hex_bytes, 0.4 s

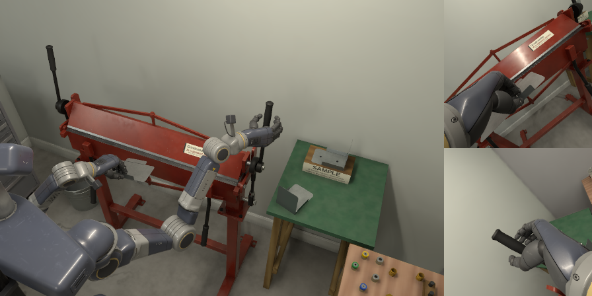R 159 850 1031, 31 8 95, 95 2 -32, 40, tips 15 19 124, 21 75 125, 4 74 125, -12 74 122, -27 77 109. L -371 1088 984, 30 92 25, -54 38 -75, 0, tips 15 -43 123, 20 -55 125, 3 -49 125, -12 -46 120, -27 -49 109. Base. Camera 1945, 0 69 72, 100 0 0

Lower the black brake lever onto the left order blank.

80C7F986080D7F37FF96B800800800800800800800800800800800800800800800800800800800800800FE9800800800800800800800800800800800800800800800800800800
